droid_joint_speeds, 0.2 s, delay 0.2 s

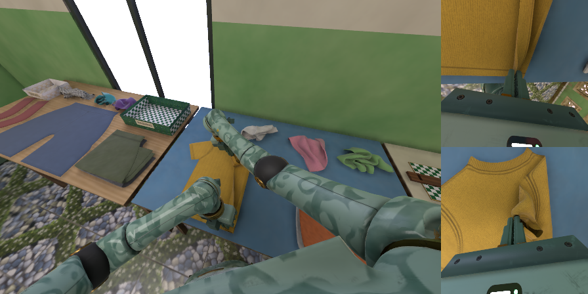R joints 55 -5 -25 46 132 130 5, 565 -179 821, -8 -34 -94, -54 -78 33, 2. L joints 37 8 -71 104 82 -112 -98, 270 -71 809, -18 -26 -95, -51 -80 32, 4. Torso joints 344. Base. Head -14 49. Camera 140 -19 1377, 64 -16 -75, -25 -97 0

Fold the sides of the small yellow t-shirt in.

[0.09, -0.07, 0.03, -0.25, 0.02, -0.14, 0.06, 0.97, 0.00, 0.00, 0.01, -0.01, -0.01, 0.02, -0.03, 0.98, 0.000, 0.000, 0.000, 0.00, 0.00, 0.00]
